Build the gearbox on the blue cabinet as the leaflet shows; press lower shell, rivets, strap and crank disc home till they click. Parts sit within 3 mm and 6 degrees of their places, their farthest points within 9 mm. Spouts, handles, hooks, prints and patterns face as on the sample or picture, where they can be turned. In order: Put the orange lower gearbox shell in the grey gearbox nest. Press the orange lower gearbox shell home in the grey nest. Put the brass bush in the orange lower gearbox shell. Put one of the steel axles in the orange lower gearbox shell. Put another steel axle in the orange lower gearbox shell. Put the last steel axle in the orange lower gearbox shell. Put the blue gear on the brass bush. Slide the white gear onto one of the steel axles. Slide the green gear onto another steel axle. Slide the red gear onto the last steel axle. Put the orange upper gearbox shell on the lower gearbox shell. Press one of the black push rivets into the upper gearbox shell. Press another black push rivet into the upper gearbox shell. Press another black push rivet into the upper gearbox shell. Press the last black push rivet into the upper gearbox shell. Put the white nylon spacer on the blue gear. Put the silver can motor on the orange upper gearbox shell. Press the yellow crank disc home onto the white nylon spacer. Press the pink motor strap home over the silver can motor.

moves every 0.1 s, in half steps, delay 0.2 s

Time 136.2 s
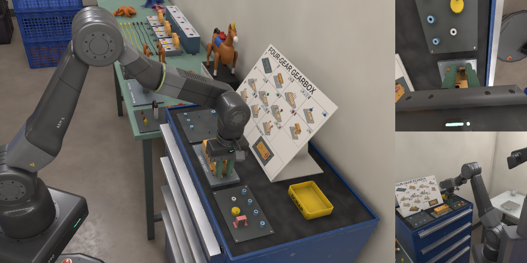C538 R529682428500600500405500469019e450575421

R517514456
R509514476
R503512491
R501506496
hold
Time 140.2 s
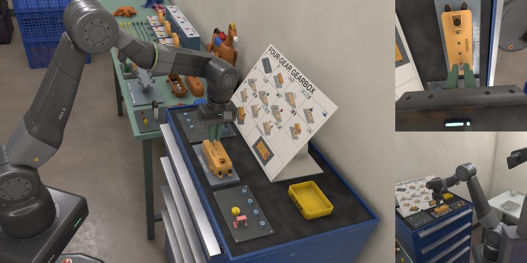C538 R522674461500600500405500469011e443574434

hold
R497500499
R497502497
R497506497
R497506499
R497508499
R497508499
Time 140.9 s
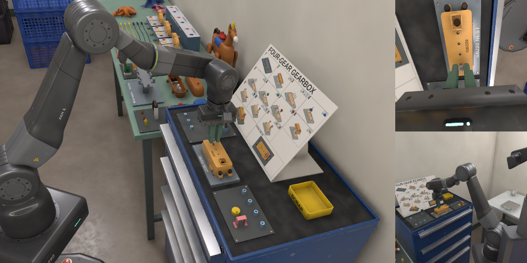C538 R522675461500600500405500469011e443574435

R497510499
R497510499
R497508499
hold
hold
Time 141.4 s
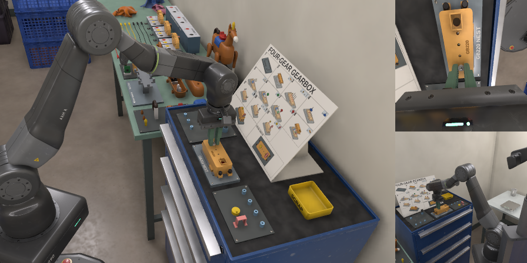C538 R522678461500600500405500469011e444575435

R497500499500500500511
hold
hold
hold
hold
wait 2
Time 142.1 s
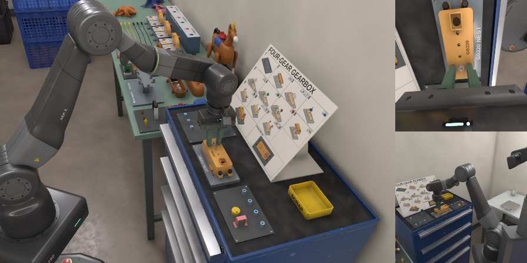C538 R522679461500600500405500469022e444575435

hold
R498484501
R500472506
R509468527
R518474553500500500506
R525484574
R529494585
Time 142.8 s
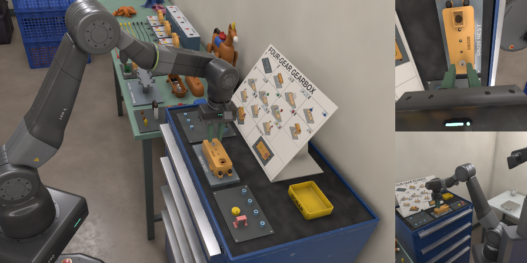C538 R523674463500600500405500469022e444575436

R531498587
R529500585
R524504572
R519508555
R509512533
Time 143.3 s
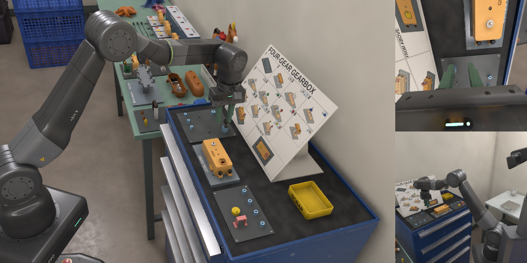C538 R531672486500600499405500469028e451586448

R503516514
R499510504
R498504501
hold
hold
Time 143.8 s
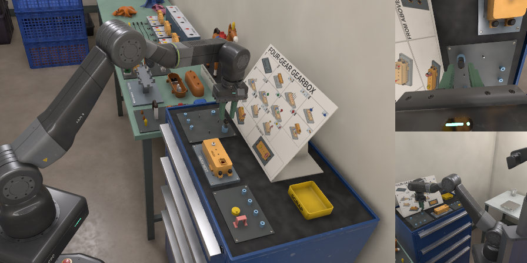C538 R534676495500600500405500469028e455593454

hold
R499508496
R497516497
R497520497
R497520499
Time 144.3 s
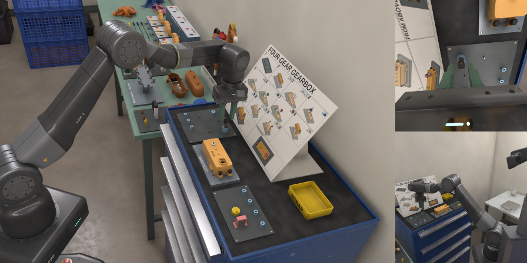C538 R534678495500600500405500469028e455593454

R497516499
R497510499
hold
hold
R497498499502500499472
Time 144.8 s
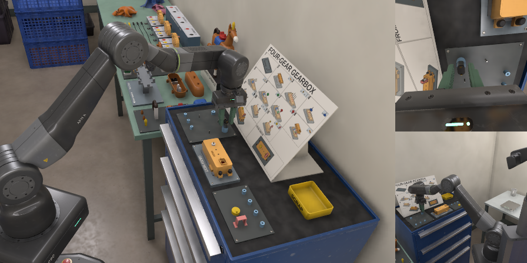C538 R534682495500600500405500469028e456594455

hold
hold
hold
hold
hold
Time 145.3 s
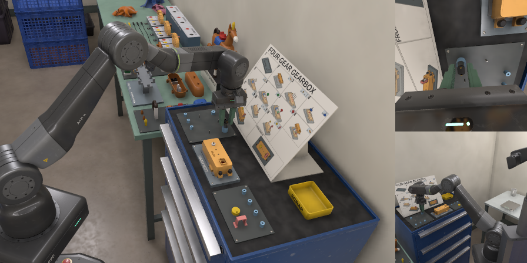C538 R534682495500600500405500469015e456594455

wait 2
R497488499
R497476499
R497458499
R499444496
R496440480
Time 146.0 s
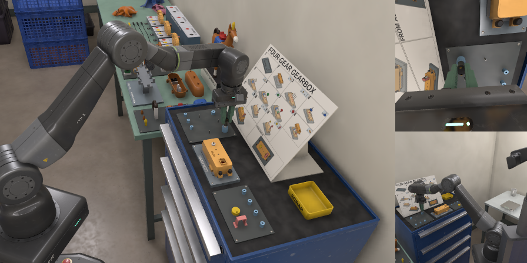C538 R534679495500600500405500469014e455593454

R493444460
R490462434
R487482412
R488490401498500501500
R488492401
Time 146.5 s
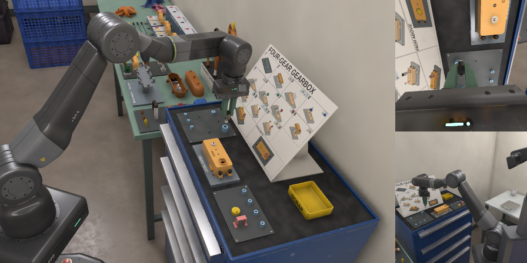C538 R533666484500600501405500469014e451586448

R486494403
R486494401
R488494403
R488496409
R489502424
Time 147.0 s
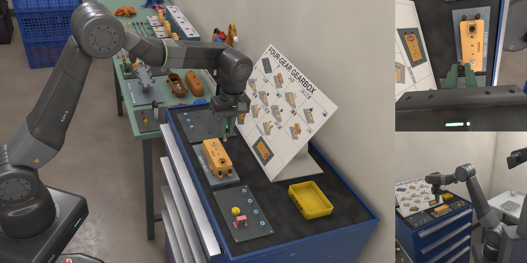C538 R530665457500600500405500469014e446576434

R490508440
R494514462
R496516482
R498512494
R497506499
